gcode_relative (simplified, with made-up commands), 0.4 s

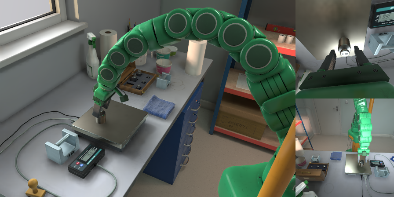R 421 633 120, 13 23 -96, -87 49 0, 58. Camera -461 562 783, 82 -11 -57, -10 -99 6

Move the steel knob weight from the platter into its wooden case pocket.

G91 G1 X0.0 Y0.0 Z0.0 A0.0 B0.0 C0.0 S17.0
